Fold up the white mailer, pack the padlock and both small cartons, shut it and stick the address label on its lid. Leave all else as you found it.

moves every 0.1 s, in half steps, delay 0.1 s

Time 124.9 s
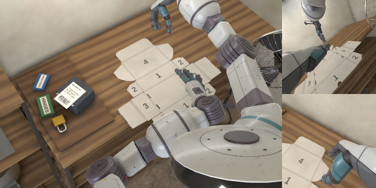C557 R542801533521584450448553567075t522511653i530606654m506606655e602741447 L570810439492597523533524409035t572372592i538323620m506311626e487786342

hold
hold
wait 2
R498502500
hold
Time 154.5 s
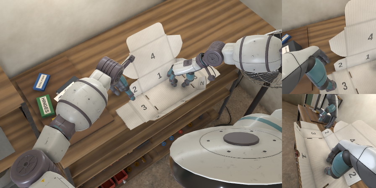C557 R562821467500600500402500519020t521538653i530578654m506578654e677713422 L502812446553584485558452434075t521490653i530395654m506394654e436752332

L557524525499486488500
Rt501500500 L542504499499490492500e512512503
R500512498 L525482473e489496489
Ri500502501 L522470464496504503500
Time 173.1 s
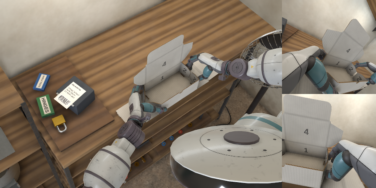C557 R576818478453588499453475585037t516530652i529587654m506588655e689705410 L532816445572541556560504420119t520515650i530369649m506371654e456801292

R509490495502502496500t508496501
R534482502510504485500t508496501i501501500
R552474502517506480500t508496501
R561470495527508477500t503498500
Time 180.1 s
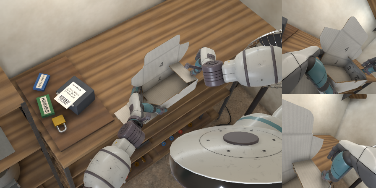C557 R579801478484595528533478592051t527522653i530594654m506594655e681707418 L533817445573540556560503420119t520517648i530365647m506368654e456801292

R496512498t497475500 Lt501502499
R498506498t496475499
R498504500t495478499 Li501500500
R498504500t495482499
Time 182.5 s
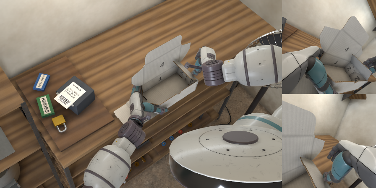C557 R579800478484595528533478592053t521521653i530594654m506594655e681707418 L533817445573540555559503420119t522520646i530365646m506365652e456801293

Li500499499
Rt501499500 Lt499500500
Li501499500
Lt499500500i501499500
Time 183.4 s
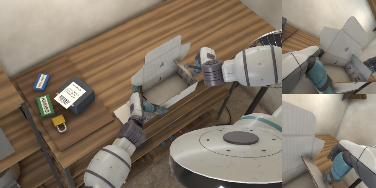C557 R578800478484595528533478592051t521523653i530594654m506594655e681707419 L533817445573540555559503420119t520521646i530362645m506365652e456801292

R487526492498508498500
R488526497t502493501 Li501500501
R492524499
R496522503502502498500t503487503 Lt499499500
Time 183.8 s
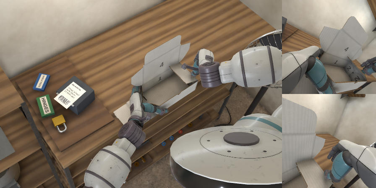C557 R577802476485595527537480591044t520530651i530594654m506594655e679709420 L533817445573540555560503420119t519521647i530361645m506365652e456801292

R496522503t504485503
Rt504483503 Lt500502500i501492497m500501500
R494522503t504482503 Lt502502500i500492497m500505502
R494520503t504481502 Lt502499501i500497499m500502501
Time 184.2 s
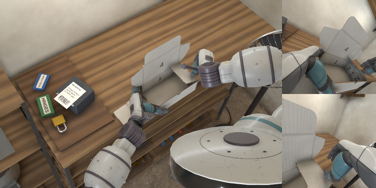C557 R577801476485595527537480591044t520529652i530594654m506594655e679709420 L533817445573540556560503420119t519522647i530356643m506365652e456801292

R494520503t505480502 Lt502492502i500506502m500502500
Rt505479502 Lt502487504i501510504m500504500
R494518501t505478502 Lt501488504m500505501
Rt505477502 Li501504502m500506501
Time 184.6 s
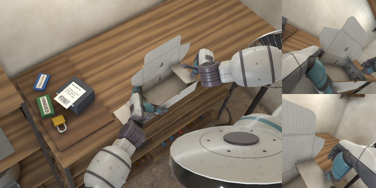C557 R577801476485595527537480591046t521528652i530594654m506594655e679709420 L533817445573540556560503420119t520517648i529360645m506366652e456801292

R488518497500506502500t505477501
R483520492496514503500t505477501
R479520489491522505500t505476501 Lt501493502
R477520487491526507500
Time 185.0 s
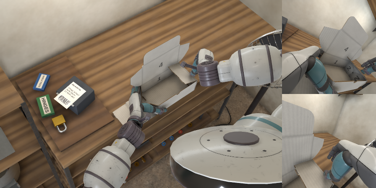C557 R577801476484595527542482589047t521527652i530594654m506594655e678709421 L533817445573540556560503420119t519516649i529360645m506366652e456801292

R476524485491526509500t506473501
R474530485491526511500t507470501e460518531
R479534489491520507500t506468501
Rt507464501 Lt501495501i502506502m501507501
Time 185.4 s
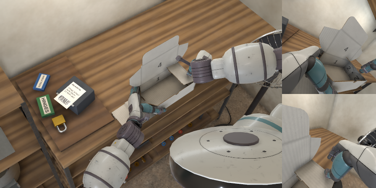C557 R574802474482596523559492580041t521533651i530594654m506594655e673711425 L532817444573540556560503420119t519515649i528359644m505366652e456801291

Rt507462501
Rt508459501
Rt508458501
R484522496t508458501
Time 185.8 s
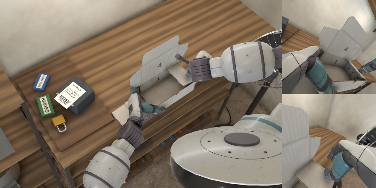C557 R573802473482596522561494579046t523528651i530594654m506594655e672711426 L532817444573540556560503420119t519513649i529360644m506365652e456801291

R488504501t504478498 Lt500498501i501505503m500508502
R490484501t501496499
R495488495t499506501
R495500495t494518502
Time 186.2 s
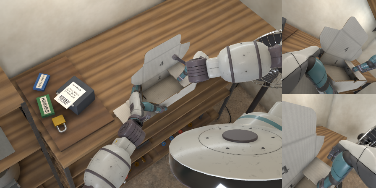C557 R571803473482596522561493579082t530492652i530594654m506594655e670713427 L533816446573540556560503420119t520515649i530360645m506366653e456801292

R496510500t492525502 Lt498496501m500507501
R498518502t493522500
R500524500500502502500t495519499
R498526498499508506500t497514499
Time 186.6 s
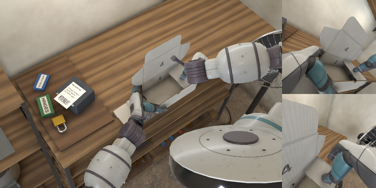C557 R570804473482596522561493579058t523516653i530594654m506594655e669713428 L533817445573540556560503420119t520515649i530360645m506366653e457801292

R499528494497516510500t498511499
R499528494496520514500t499508499
R497528494496524518500
R497522496496518514500t500502500
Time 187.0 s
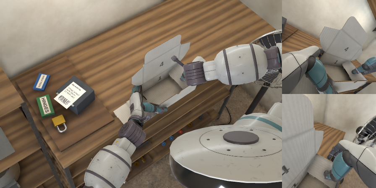C557 R569809471476595522570501572047t520527652i530594654m506594655e668715429 L533817445573540556560503420119t520516649i530360645m506366653e457801292

Rt500500501
R502504498t500498501
R502502498500500500500t501497501 Lt498496501
Rt501496500
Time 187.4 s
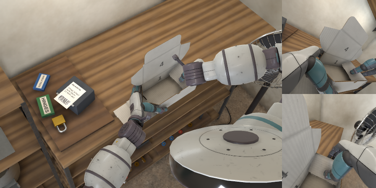C557 R569811471473594522574505567047t521527653i530594654m506594655e667716430 L533817445573540556560503420119t520516649i530360645m506366653e457801292

Rt500496500
Rt500497500
Rt500498500
Rt500499500m500499500
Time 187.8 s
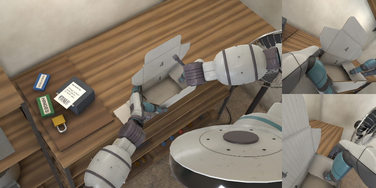C557 R569811471473594522574505567051t522523653i530594654m506594655e667716429 L533817445573540556560503420119t519516649i530360645m506366653e457801292

R502508502502500498500i500496500m500495500
R506514503504502497500m500495500
R508518503507502495500i500496500m500495500
R508518503506502497500i500496500m500495500 Li501506503
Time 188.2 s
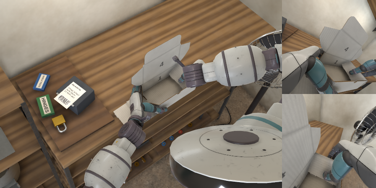C557 R569813471474594524574503567048t522522653i530591654m506590655e667716430 L533817445573540556560503420119t519516649i530360645m506366653e457801292

R508516503506502497500i500496500m500495500
R508516503504504497500i500496500m500495500
R506514503504502498500i500496500m500495500
R506514503504502498500i500496500m500495500
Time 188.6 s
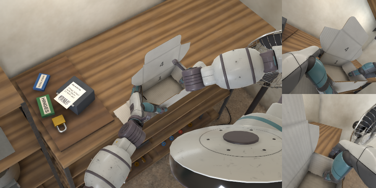C557 R571815472476593528575500566044t522521653i530586654m506584655e665718430 L533817445573540556560503420119t519516649i530360645m507367653e457801292

R506510503i500496500m500495500
R504510502i500496500m500495500
R504506502500502500500i500496500m500495500
R504506500i500496500m500494500
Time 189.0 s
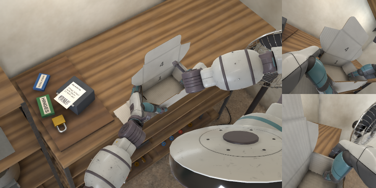C557 R572817472477593529576498565038t522521653i530581654m506578655e665719431 L533817445573540556560503420119t519516649i531360645m507367653e457801292

R502504500500502500500i500496500m500494500
R502504502500502502500i500496500m500494500
R502502502498502504500i500496500m500494500
R502500502495500507500i500496500m500500499
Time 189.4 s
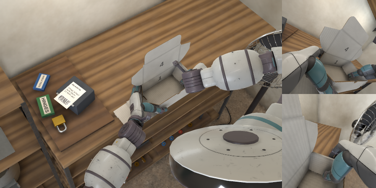C557 R572818472476593529577499564032t522521653i530576654m506571655e665719431 L533817445573540556560503420119t519516649i531360645m507367653e457801292

Ri500495500
Ri500495500 Lt500495501i500507503
Ri500495500
Rt500516499i500494498m500496499 L500500500
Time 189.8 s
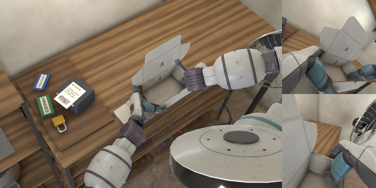C557 R572818472474592527577503564031t522520653i530571655m506572655e667718430 L533817445573540556560503420119t519516649i531360645m507367653e457801292

Rt502530494i500486493m500492496
Rt503541488i499478489m501488494
Rt503531490i499477489m501488494
Rt502523492i500477490m501487495
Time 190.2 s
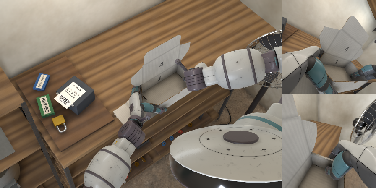C557 R573818473474593528577503564004t522542650i528566652m506566652e667718430 L533817445573540556560503420119t519515649i530360645m507367653e456801292

R498500498498500502500t503523492i501476490
Rt503524491
R498500498495500505500i501477489
R498500498493498509500m500488494
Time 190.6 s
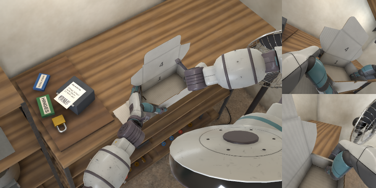C557 R573818473474593527577503564003t522540651i528564653m507564653e667717429 L533817445573540555559503420119t519515649i530360645m507367653e456801292

R500500500488498513500
R500500500486500516500
R500500500483500520500
R498500498488500517500
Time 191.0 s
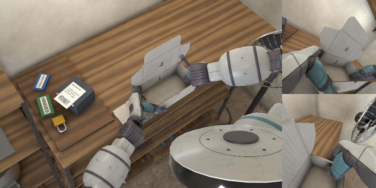C557 R573818473465592520576515563004t521540651i529563653m505564653e670715427 L533817445573540555559503420119t519515649i530360645m506367653e456801292

R498498498
hold
R494498497498498502500
hold
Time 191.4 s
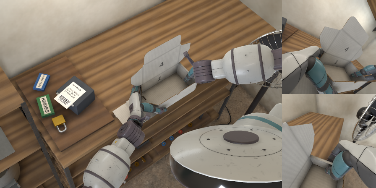C557 R573818473461590517575521562004t521539651i529562653m505564653e673713425 L533816445573540555559503419119t519515649i530360645m506367653e456800292

hold
Rt503526491i500482491m501491496 Lt500497501i500505502
Rt503519494i500486493m501493497 Lt500498501i500504502
Rt502513497i500490496m501495498 Lt501499500i500504501m499506501
R495498495500500500500t501509498i499492497m501496499 Li500504501
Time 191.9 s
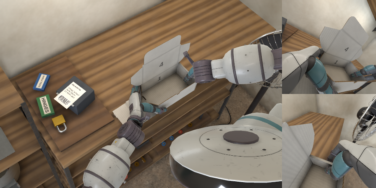C557 R573818473461591516575521562004t522539652i530563653m506564653e673713425 L532816445573540555559503420119t519516649i530359645m506367653e456800292

R495498495504500497500t501506498i500493497
R493502495510500487500t501505498i500493497m500495497
R493504493517500480500t500504499m500495497 Li501502501
R489506493523500473500t500503499i500494498m500496498e450532534
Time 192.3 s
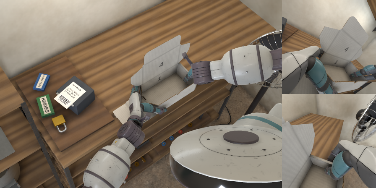C557 R573818473465591519576516563006t522538652i529563653m506564653e671714426 L533817445573540555559503420119t520516648i530361645m506367653e456801292

R489510493526498467500i499495498m500497499e437538539 Lt500499500m500505500
R489512493526498467500
R491514495524500471500t500502500 Lm500504501
R493512495514500482500m500498499 Li501501501
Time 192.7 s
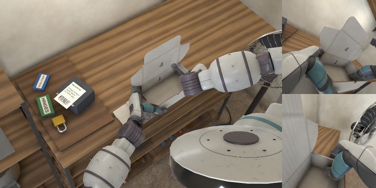C557 R573818472483592535576490564005t522538651i529564654m506564653e661721433 L533817445573540555559503420119t520517648i530361645m506367653e456801292

R494506497507500493500t500501500
R496504498502500498500
hold
Rt500503499i500492497
